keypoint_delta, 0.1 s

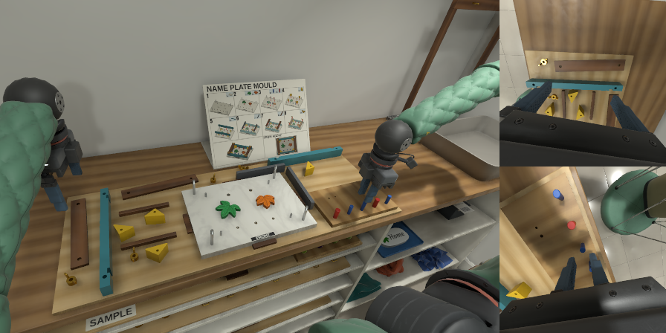R 406 555 631, -1 100 0, 21 0 -98, 26. L -372 462 482, 0 100 0, -20 0 98, 110. Camera 647, 6 60 80, 100 -9 0

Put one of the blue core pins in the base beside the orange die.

R509500500503500501503500501 L499501500501500500500500500
